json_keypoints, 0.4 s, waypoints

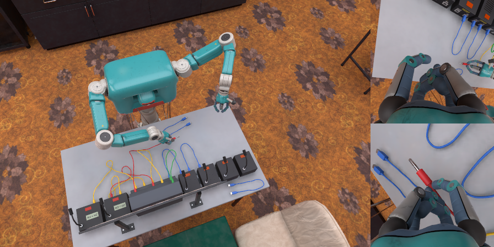R 346 75 59, -3 49 -87, 3 -87 -49, 0, tips 0 18 95, 8 0 121, 0 -16 67, -7 0 121. L 359 411 289, 37 -18 -91, 83 -38 41, 0, tips 0 -18 95, 12 0 123, 0 16 67, -12 0 123. Base. Camera 1049 -81 1659, -44 16 -88, 33 94 1
{"right": {"points": [349.6, 15.3, 163.1, 345.9, 83.3, 63.8, 346.5, 65.9, 53.9], "thumb": [0.0, 18.1, 95.5], "index": [8.0, 0.0, 121.1], "middle": [0.0, -15.8, 67.0], "ring": [-7.1, 0.0, 120.7]}, "left": {"points": [314.5, 431.9, 398.0, 367.6, 406.8, 292.9, 351.1, 414.4, 284.6], "thumb": [0.0, -17.9, 95.4], "index": [11.9, 0.0, 123.1], "middle": [0.0, 16.0, 66.6], "ring": [-12.2, 0.0, 122.9]}, "base": [0.0, 0.0, 0.000]}

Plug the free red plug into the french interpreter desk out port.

{"right": {"points": [355.3, -85.0, 204.8, 367.5, -18.1, 105.4, 364.2, -35.2, 95.5], "thumb": [0.0, 23.4, 85.4], "index": [-1.2, 0.0, 115.2], "middle": [0.0, -15.9, 75.4], "ring": [2.5, 0.0, 114.9]}, "left": {"points": [314.2, 431.9, 398.4, 367.4, 406.8, 293.3, 350.9, 414.4, 285.0], "thumb": [0.0, -23.1, 85.4], "index": [12.2, 0.0, 122.4], "middle": [0.0, 15.8, 75.0], "ring": [-11.6, 0.0, 122.4]}, "base": [0.2, 0.0, 0.000]}
